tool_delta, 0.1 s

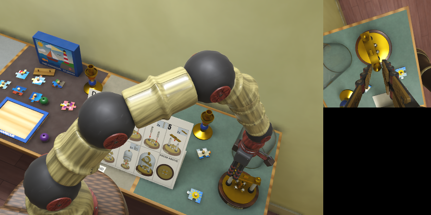R 376 1105 575, 0 100 0, -58 0 -82, 28. Base. Camera 1245, 7 79 61, 100 -9 0

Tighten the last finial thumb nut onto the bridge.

R500500500500500500489 B500500500
